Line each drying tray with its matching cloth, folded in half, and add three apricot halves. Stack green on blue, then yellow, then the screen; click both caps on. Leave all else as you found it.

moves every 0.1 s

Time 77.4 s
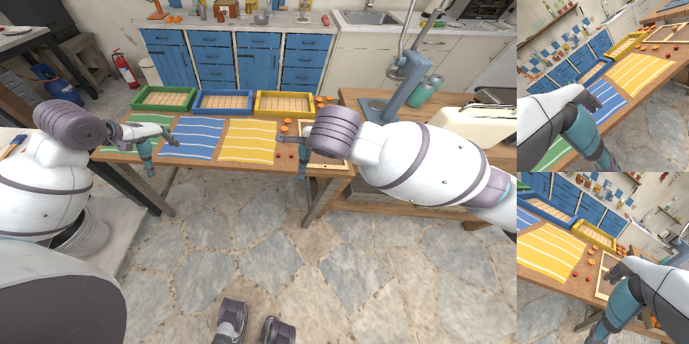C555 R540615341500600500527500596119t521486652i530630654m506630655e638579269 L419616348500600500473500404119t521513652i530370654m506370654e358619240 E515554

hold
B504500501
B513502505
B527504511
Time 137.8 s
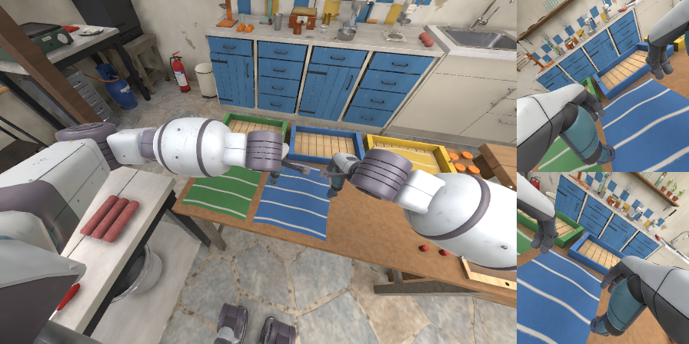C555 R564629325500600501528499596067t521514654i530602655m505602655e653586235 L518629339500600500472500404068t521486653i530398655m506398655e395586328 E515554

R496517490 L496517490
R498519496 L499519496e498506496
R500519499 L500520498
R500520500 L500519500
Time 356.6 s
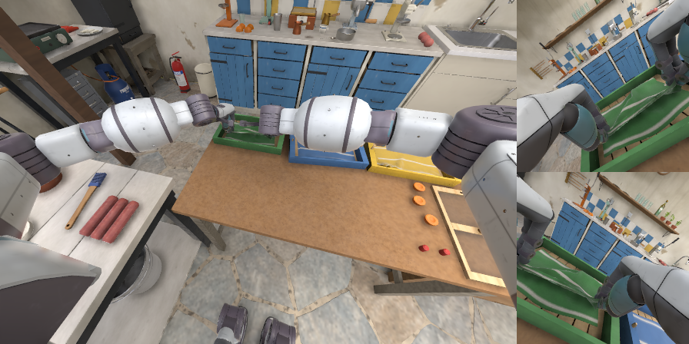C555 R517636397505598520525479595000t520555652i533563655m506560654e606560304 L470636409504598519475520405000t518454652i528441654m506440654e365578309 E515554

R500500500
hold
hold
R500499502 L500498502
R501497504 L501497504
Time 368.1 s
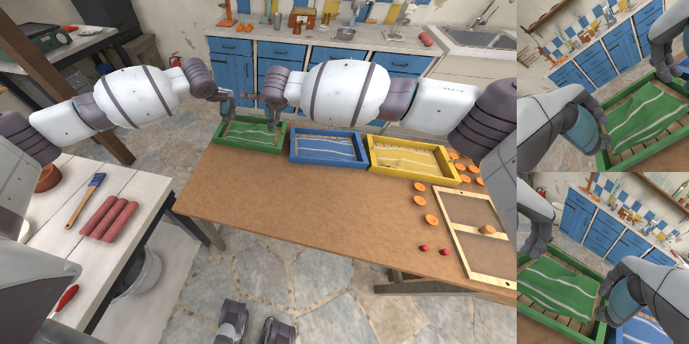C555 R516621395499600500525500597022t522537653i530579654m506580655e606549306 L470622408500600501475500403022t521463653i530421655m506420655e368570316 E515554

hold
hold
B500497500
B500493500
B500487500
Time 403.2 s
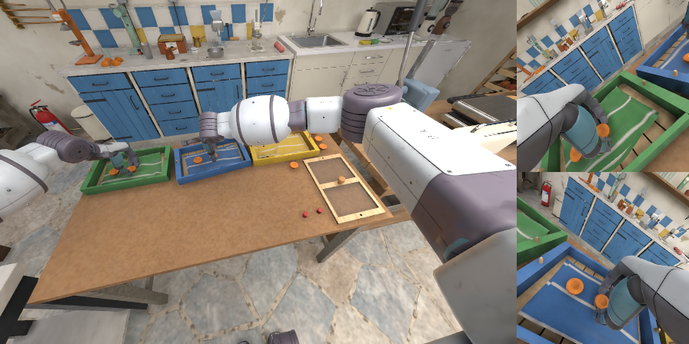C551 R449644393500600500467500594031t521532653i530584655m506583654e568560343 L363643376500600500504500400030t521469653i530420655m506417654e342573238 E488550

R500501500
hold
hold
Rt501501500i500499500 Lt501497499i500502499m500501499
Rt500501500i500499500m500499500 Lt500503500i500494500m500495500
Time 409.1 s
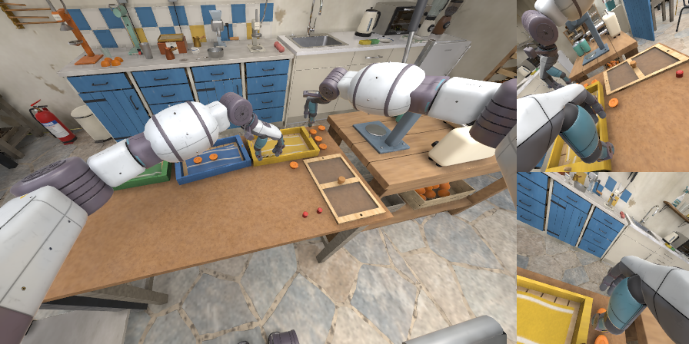C551 R569628442500600499502501600053t521521653i530595655m506595654e629547320 L515628379500600499409499459055t521480653i530404655m506404654e398581303 E488550

R541502516501504500500 L551502501501511499500
R538504515500504500500 L547504501500510499500
R532509513 L540508502500508500500
R525511511 L532512501500506500500
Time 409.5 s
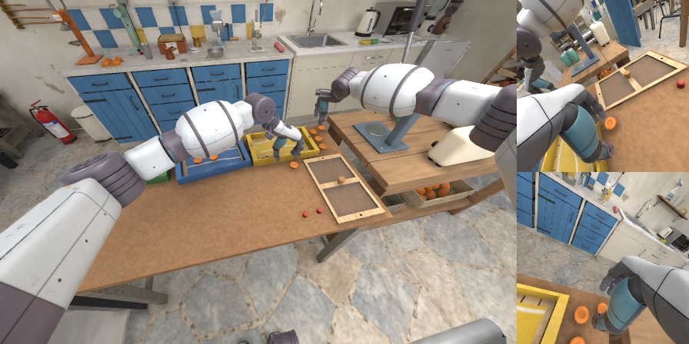C551 R583631448499600499506501600053t521521653i530595655m506595654e629549319 L533630380500600500404499471055t521480653i530404655m506404654e414583310 E488550

R520515509501501499500e498504502 L526515501e523505506
R518516507 L523516500501502499500e520505505
R515515506 L519516501501502500500
R513516504 L515516500
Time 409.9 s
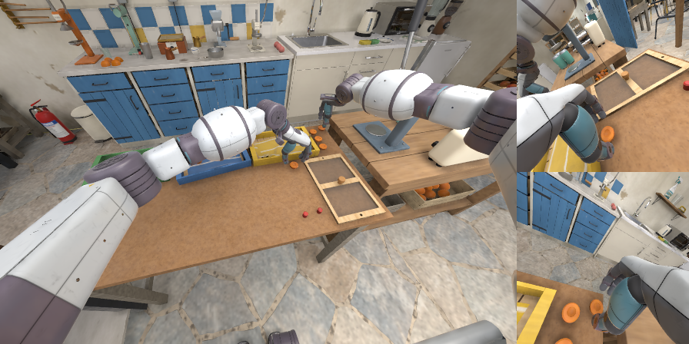C551 R590637450500600500507500600053t521521653i530595655m506595654e629551320 L542637380500600500403500475055t521480653i530404655m506404654e423585312 E488550

R508515503 L509515500
R503514502 L504514500
R500513500 L500514501
R499513500 L500513500
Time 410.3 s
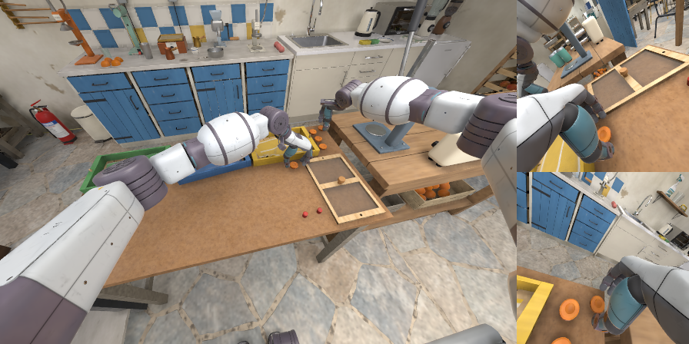C551 R592642451500600500507500600053t521521653i530595655m506595654e627554320 L544643380500600500403500475055t521480653i530404655m506404654e426588311 E488550

R500512500 L500512500
R500511500 L500511500
R500508500 L500508500
R500504500
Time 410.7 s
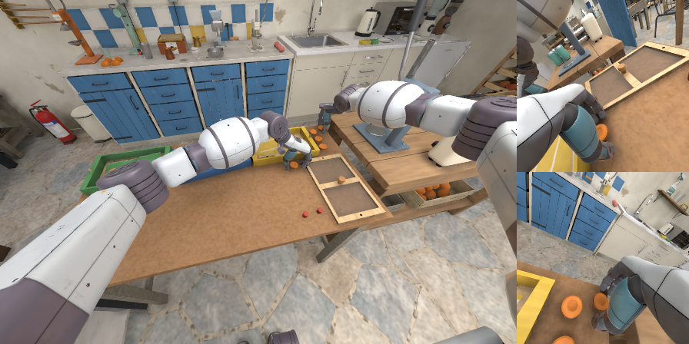C551 R592646451500600500507500600053t521521653i530595655m506595654e626557321 L544646380500600500403500475055t521480653i530404655m506404654e427590310 E488550

L500501500
R500500500
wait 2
Rt500505500i500495500m500497500 Lt500495500i500504500m500503500
Rt500506500i500494500m500495500 Lt500494500i500505500m500505500
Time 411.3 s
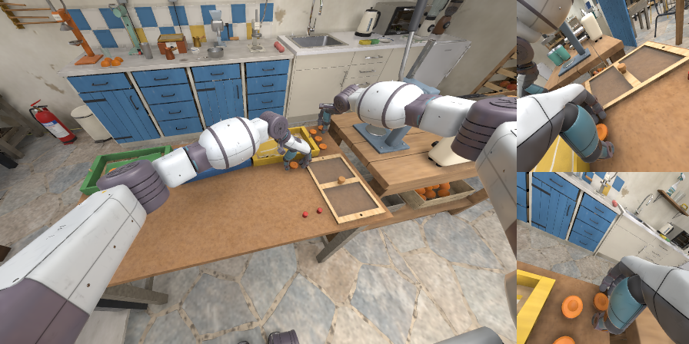C551 R592647451500600500507500600048t521524653i530592655m506593654e626557321 L544647380500600500403500475051t521477653i530406655m506406654e427590310 E488550

Rt500506500i500494500m500495500 Li500505500m500505500
Rt500504500i500494500m500495500 Lt500496500i500505500m500505500
Rt500504500i500493500m500495500 Lt500497500i500505500m500505500
Ri500493500m500495500 Lt500497500i500505500m500505500
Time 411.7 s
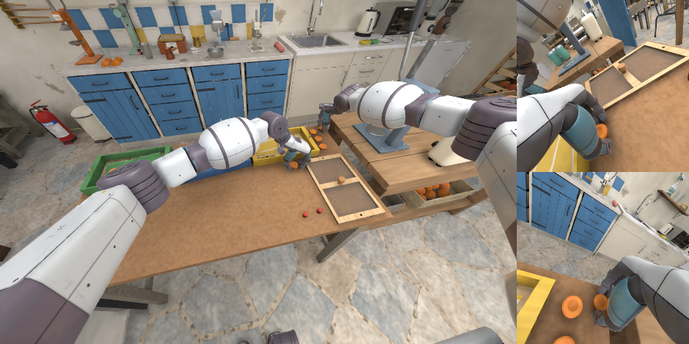C551 R592647451500600500507500600036t521529653i530584655m506586654e626557321 L544647380500600500403500475039t521472653i530413655m506413654e427590310 E488550

Rt500499500i500496500m500495500 Lt500497500i500505500m500505500
Ri500499499m500495500 Lt500496500i500505500m500505500
Rm500495500 Lt500496500i500505500m500505500
Rm500495500 Lt500501500i500505500m500499500
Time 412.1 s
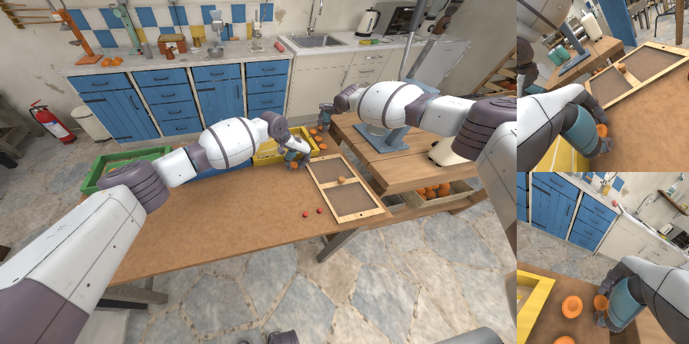C551 R592647451500600500507500600034t521527653i530583654m506580654e626557321 L544646380500600500403500475031t522470653i530419655m506417655e427590310 E488550

Rm500495500 Li500505500m500499500
Rm500495500 Li500505500
Rt500504500m500500499 Li500505500
Rt500506499i500498500 Li500506500
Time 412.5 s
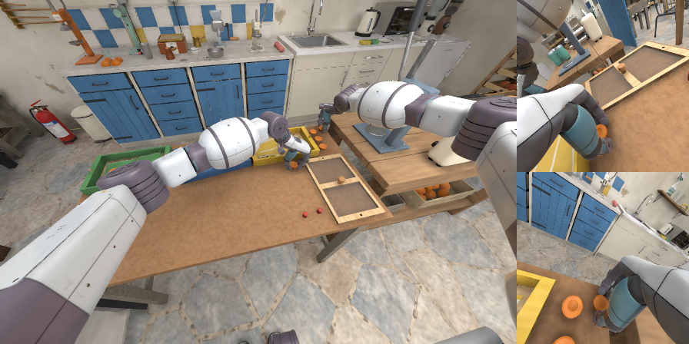C551 R592646451500600500507500600032t522528653i530583654m506578654e626557321 L544647380500600500403500475031t521472653i530425655m506416655e427590310 E488550

Rt500507499m500500499 Li500506500
Rt500505500m500498500 Lt500498500i500501500m500501500
Rt500503500 Lt500494499i499502499m500502499
Ri500497499 Li499502499m500503499
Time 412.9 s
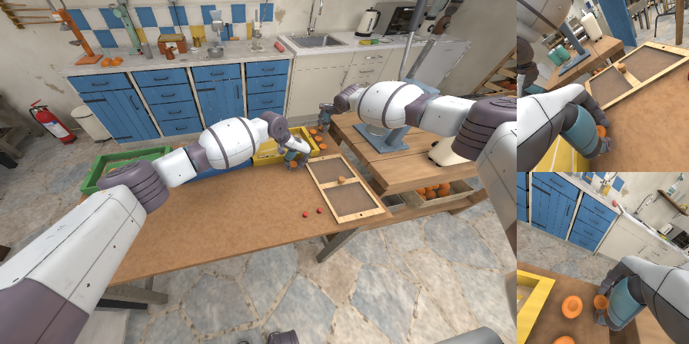C551 R592646451500600500507500600031t521529654i530583655m505578655e626557321 L544647380500600500403500475026t522469653i530429655m506417654e427590310 E488550

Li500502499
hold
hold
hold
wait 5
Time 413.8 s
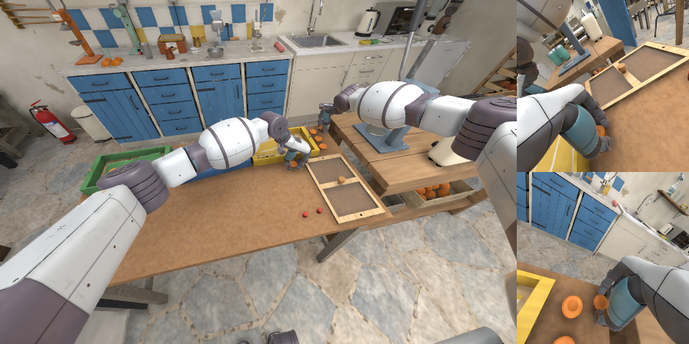C551 R592646451500600500507500600030t521529654i530582654m505578655e626557321 L544647380500600500403500475024t522468653i530430654m506417654e427590310 E488550

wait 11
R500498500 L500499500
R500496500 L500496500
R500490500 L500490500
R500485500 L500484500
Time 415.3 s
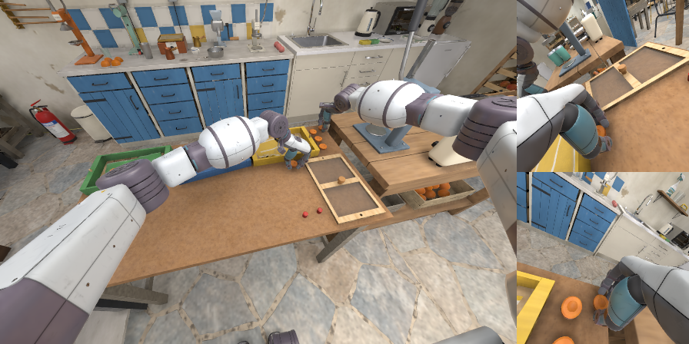C551 R592645451500600500507500600030t521529654i530582654m505578655e627556320 L544645380500600500403500475024t522468653i530430654m506417654e427590310 E488550

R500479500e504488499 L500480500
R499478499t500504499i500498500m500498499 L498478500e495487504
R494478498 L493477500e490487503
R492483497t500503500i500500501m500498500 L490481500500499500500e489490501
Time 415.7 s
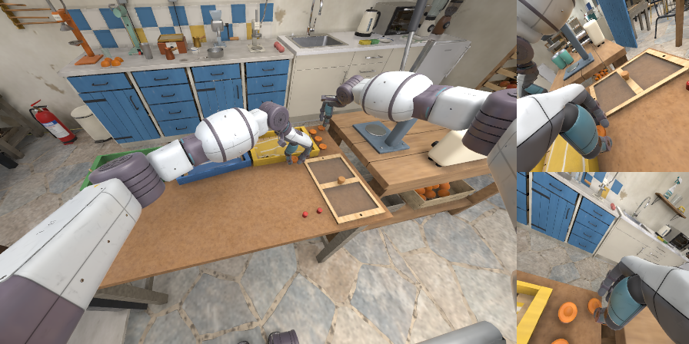C551 R591636451500600500507500600023t522534653i530579654m506576654e628552320 L543637380500600500403500475024t522468653i530430654m506417654e424585312 E488550

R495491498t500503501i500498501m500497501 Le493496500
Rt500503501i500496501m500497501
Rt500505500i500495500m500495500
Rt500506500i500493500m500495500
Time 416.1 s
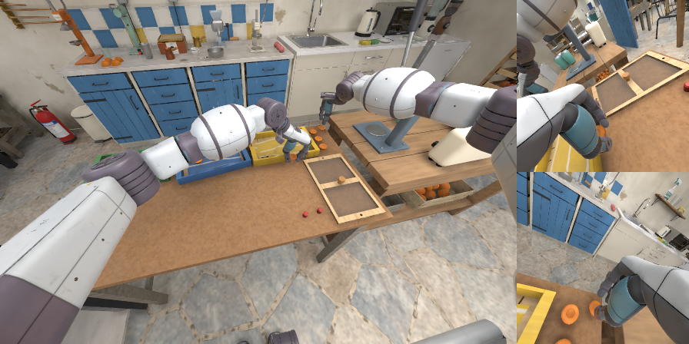C551 R590634450500600500507500600015t522538654i530576655m506572655e629551320 L541634380500600500403500474024t522468653i530430654m506417654e423584312 E488550

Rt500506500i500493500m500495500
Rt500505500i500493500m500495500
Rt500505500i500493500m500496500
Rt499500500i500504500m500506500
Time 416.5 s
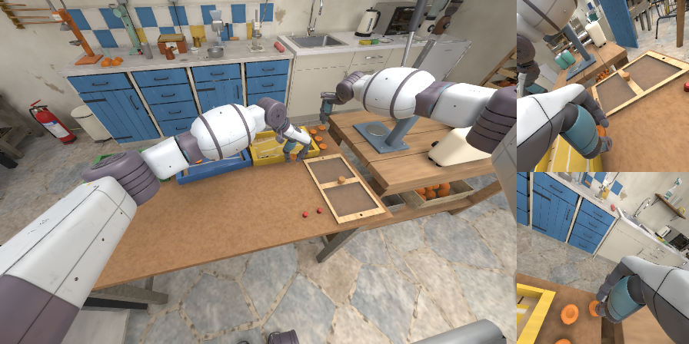C551 R590634450500600500507500600001t522545653i530567655m506565655e629551320 L541634380500600500403500474024t522468653i530430654m506417654e423584312 E488550

Rt499495500i500512501m500511500
R501502501t500491500i500511499m500513500
R501504501t500489500i500511499m500512500
R501505501t500489500i500510499m500511500
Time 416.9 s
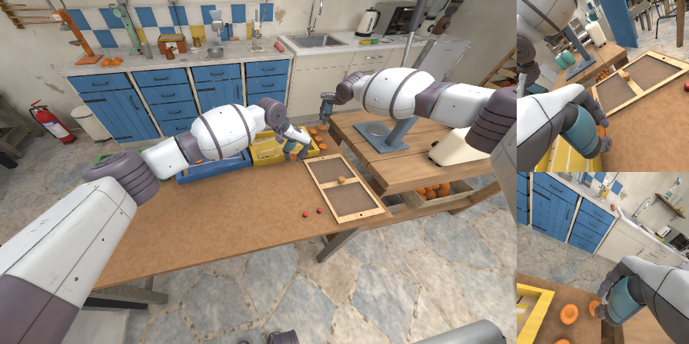C551 R590635451500600500507500600022t521537654i530579655m505580654e629551320 L541634380500600500403500474024t522468653i530430654m506417654e423584312 E488550

R501505501t500489500i500512500m500511500
R501505501t500489500i500511500m500511500
R501506501t500491500i500508500m500508500
R501506502
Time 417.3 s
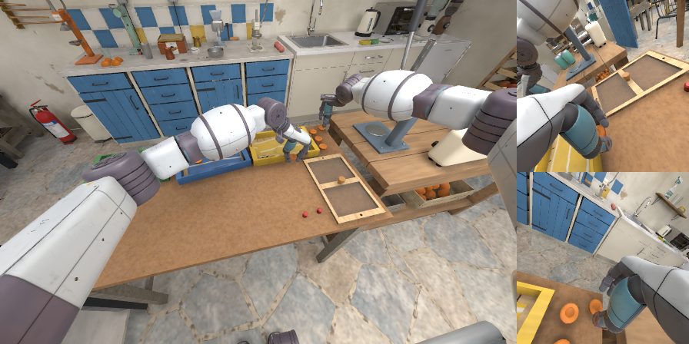C551 R590637451500600500507500600049t521524654i530593655m505593655e628552320 L541634380500600500403500474024t522468653i530430654m506417654e423584312 E488550

R501506502 Lm500502500
R501506502
R501506501 Lt500497500
R501506501 Li500501500
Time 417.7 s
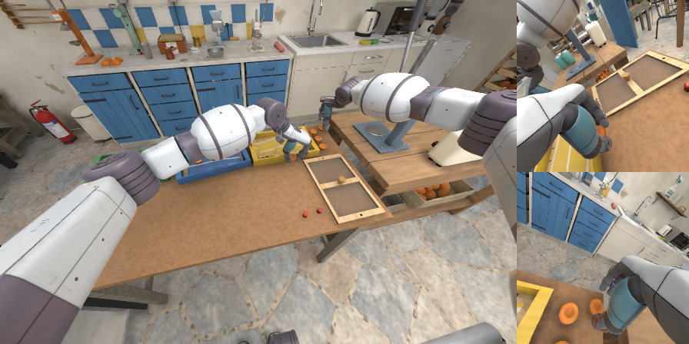C551 R591639452500600500507500600053t521521653i530594655m505595655e627553321 L541634380500600500403500474024t522468653i530430654m506417655e423584312 E488550

R501506500 Lm500502499
R500506500 Lt500497500i500502500m500503499
R500506500
R500506500
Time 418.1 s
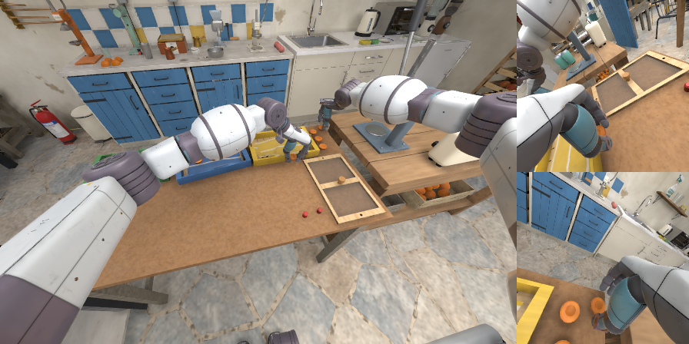C551 R591642452500600500507500600053t521521653i530594655m505595655e626555321 L541634380500600500403500474023t522468653i530431654m505418654e423584312 E488550

R501506500
R500506500
R500506500
R500506500
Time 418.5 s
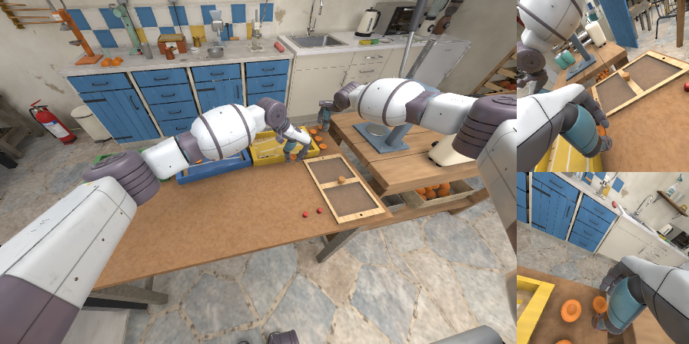C551 R591644452500600500507500600053t521521653i530594655m505595655e626556321 L541634380500600500403500474023t522468653i530431654m505418654e423584312 E488550

R500506500
R500506500
R500506500
R500504500
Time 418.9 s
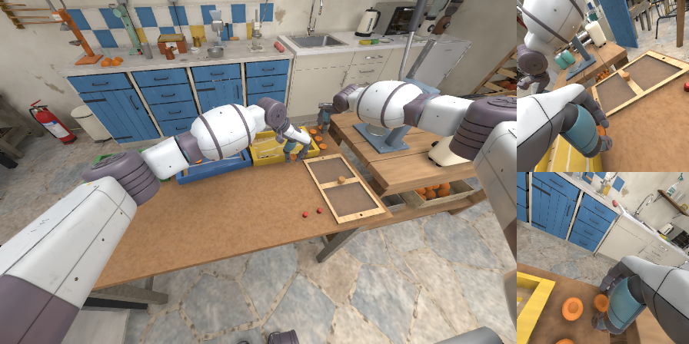C551 R591647452500600500507500600053t521521653i530594655m505595655e625557321 L541634380500600500403500474022t522468653i530431654m505418654e423584312 E488550

R500502500
hold
hold
Rt500505500i500497500m500497500
Rt500507500i500495500m500495500
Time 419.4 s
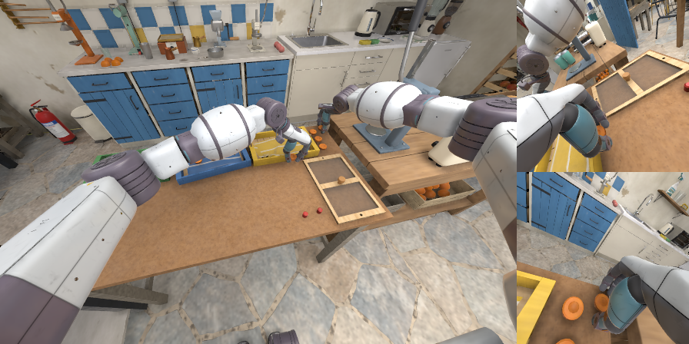C551 R591647452500600500507500600049t521524654i530593655m505593655e625557321 L541634380500600500403500474022t522468653i530431654m505418654e423584312 E488550

Rt500507500i500495500m500495500
Rt500505500i500495500m500495500
Rt500504500i500495500m500495500
Rt500504500i500495500m500495500
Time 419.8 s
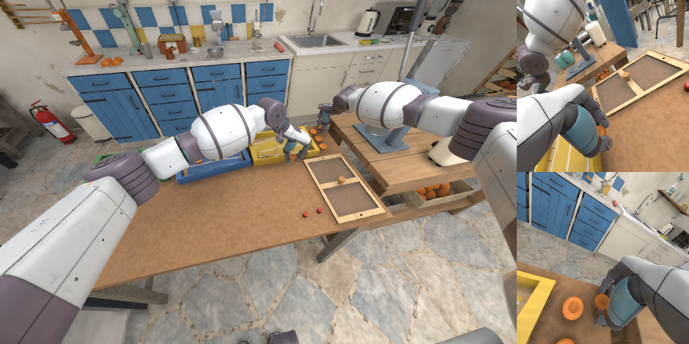C551 R591647452500600500507500600035t521530654i530586655m505586655e625557321 L541634380500600500403500474022t522468653i530431654m505418654e423584312 E488550

Rt500505500i500495500m500495500
Rt500500499i500499500m500495500
Rm500495500
Rt500504499i500497499m500500499
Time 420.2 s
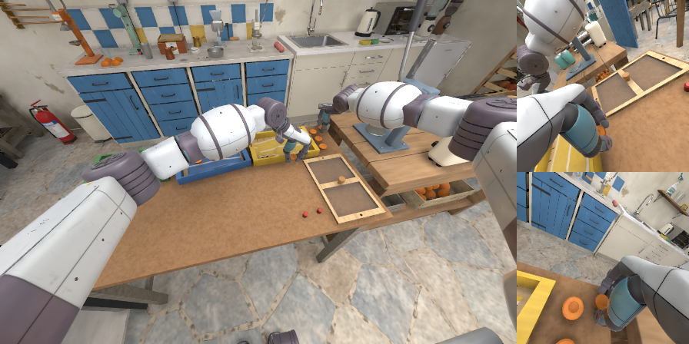C551 R591647452500600500507500600032t521530653i530584655m505581655e625557321 L541634380500600500403500474022t522468653i530431654m505418654e423584312 E488550

Rt500507499i500496499
hold
Rm500499500
Rt501504500
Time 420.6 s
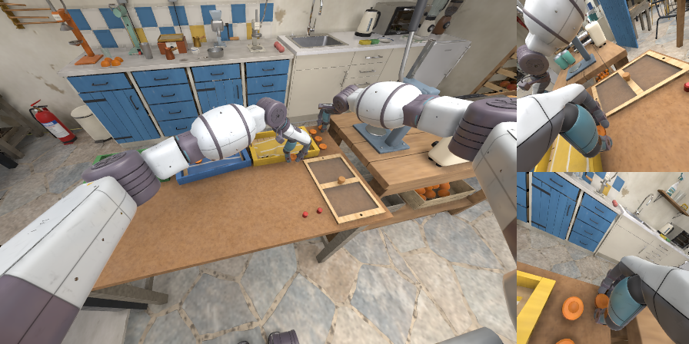C551 R591647452500600500507500600031t521532653i530584655m505583654e625557321 L541634380500600500403500474022t522468653i530431654m505418654e423584312 E488550

hold
hold
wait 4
R500499500
R500497500 L500499500
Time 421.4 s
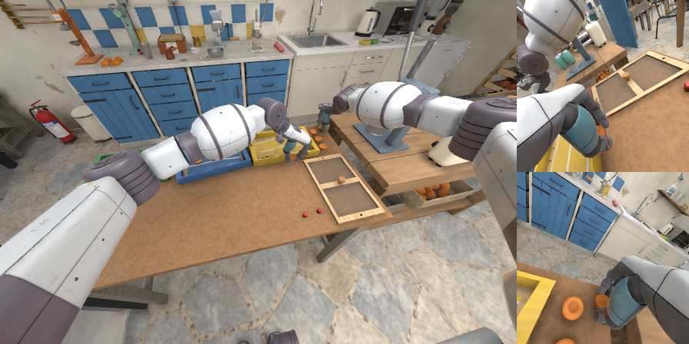C551 R591647452500600500507500600030t521532654i530584655m505583654e625557321 L541634380500600500403500474022t522468653i530431654m505418654e423584312 E488550

R500492500 L500497500
R500488500e502491500 L500495500
R500484500 L500495500
R500483500 L500494500
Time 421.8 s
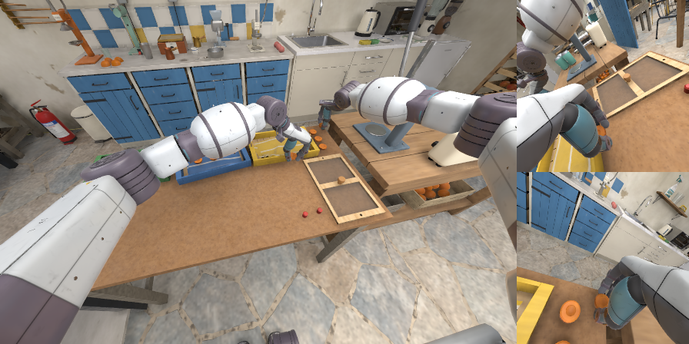C551 R591642452500600500507500600030t521532654i530584655m505583654e626555321 L541633380500600500403500474022t522468653i530431654m505418654e423584312 E488550

R499484499 L499494500
R498482499 L497493500
R492481497 L490493500500499500500
R486480494 L483491500500498500500
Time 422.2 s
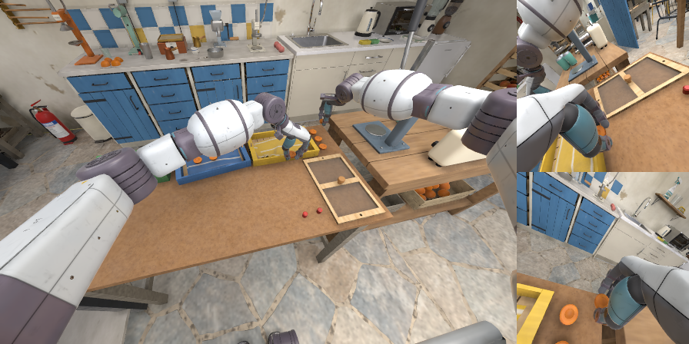C551 R589635451500600500507500600030t521532654i530584655m505583654e628552320 L539630380500600500404500473022t522468653i530431654m505418654e421583312 E488550

R480478492500499500500 L475489500500497500500t499496499
R477476491 L471488500500496500500
R474479489499498500500e502488500 L467488500500495500500
R472484488499498500500e501489501 L465490500500494500500e470493491
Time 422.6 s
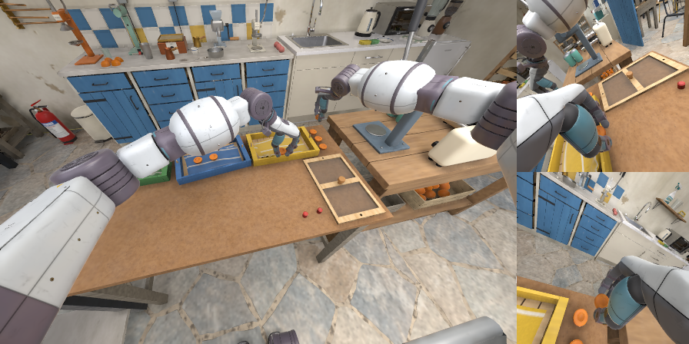C551 R580626447500600500505500600030t521532654i530584655m505583654e630548319 L527625380500600501405500467022t521467653i530431654m505418654e412581310 E488550

R468489487499497500500e499492501 L460494501499492500500e466494488
R464494485500497500500e498496502 L456497501499490500500e464496484
R461498484500496500500e496498503 L452500500499488500500e463500480
R460500483499496500500e495499504 L450500500500487500500e462499478
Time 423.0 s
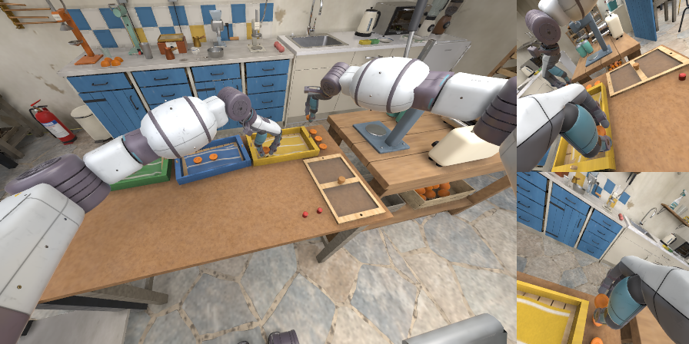C551 R566624441500600501501499600030t521532654i530584655m505583654e629546320 L509624381500600500411500454022t521467653i530431654m505418654e397580304 E488550

R460500483499496500500e494499505 L450500500500487500500e463498477
R460501483499496500500e493500505 L451501500500487500500
R461500484500496501500e492500506 L451500501500488500500
R461501484500496501500e491500506 L450500501500487501500
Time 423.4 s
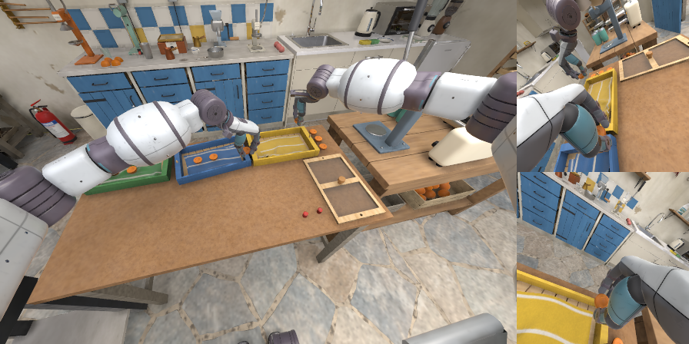C551 R550624435500600500496500600030t521532654i530584655m505583654e626546322 L489624381500600500421500439022t521467653i530431654m505418654e383579294 E488550

R460500484500495500500e490500507 L450500501499487501500
R460500483499495500500e488500508 L451500500499487501500
R460501483499496500500e488501508 L451502500500487500500
R461499484500496501500e488500508 L450499501501487500500
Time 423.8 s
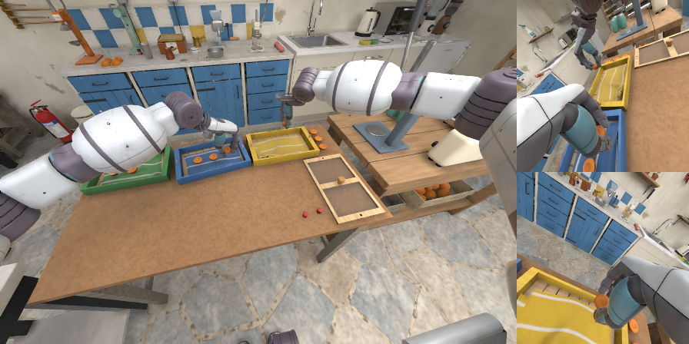C551 R534624428500600500490500599030t521532654i530584655m505583654e622546325 L470624381500600500433500425022t521467653i530431654m505418654e371577285 E488550

R461501483500496500500e486501509 L450501499500487500500
R460500483500496500500e485500509 L450499501500487501500
R460499484500496500500e483500510 L451499501500488501500
R461501483499496500500e484501509 L451502500499488500500
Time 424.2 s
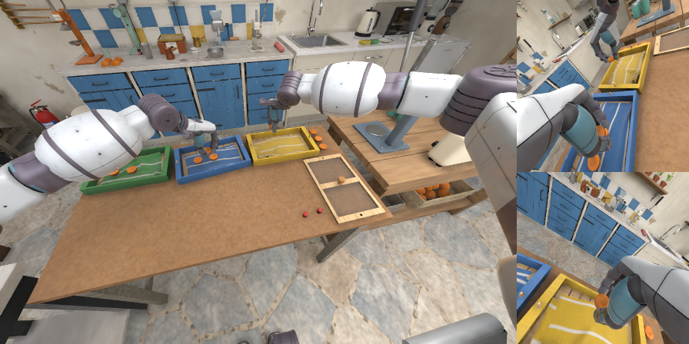C551 R518624421500600500484500599030t521532654i530584655m505583654e616546329 L450624382500600500447500415022t521467653i530431654m505418654e362576275 E488550

R461500484499496500500e483501509 L451501500500487500500
R460499484500496500500e480501510 L450499500500487500500
R460500483500496500500e481501509 L450499500500487501500
R460501483500496500500e479501510 L450500501500487501500
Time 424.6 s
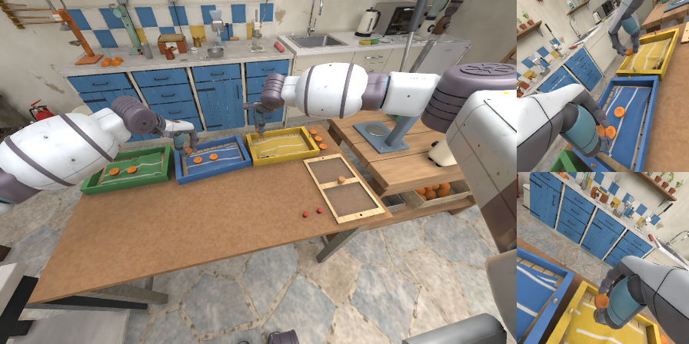C551 R502624415500600500479500598030t521532654i530584654m505583654e609546333 L430624382500600500464500407022t521467653i530431654m505418654e354574265 E488550

R461501483500496500500e478501510 L451501500500487501500
R461501483500495500500e479501509 L451500500500487500500
R460499483500496501500e477501509 L450499501500487500500t501497500
R461500483500496500500e476502509 L451501500500487500500
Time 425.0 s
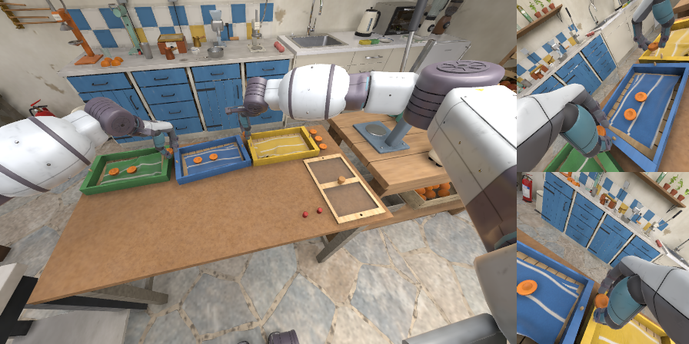C551 R486624408500600500473500596030t521532654i530584655m505583654e600547337 L410624382500600500481500402022t521467653i530431654m505418654e349572257 E488550

R462502484500496500500e474503509 L454502500500488501500
R466505486500496500500e477504507 L457505500500489501500
R472510489e479506506 L464509501500492501500
R477515490500498500500 L470515500500494500500
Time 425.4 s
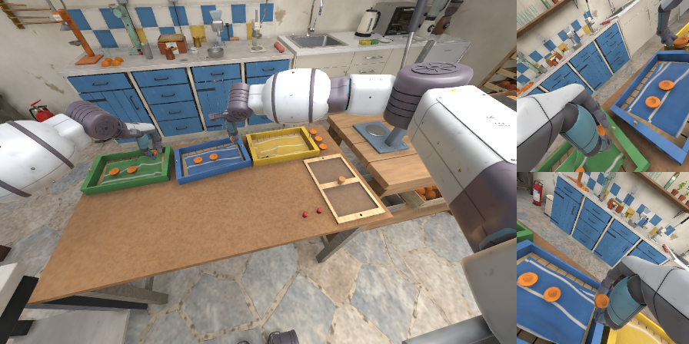C551 R474627403500600500469500595030t521532654i530584655m505583654e591548340 L394627383500600499495499400022t522467654i530431654m505418654e346570252 E488550

R481519491 L476519500500496500500
R482519493500499501500 L477518501501496501500
R485519494 L481518500501497501500
R488519495500499500500 L485518500
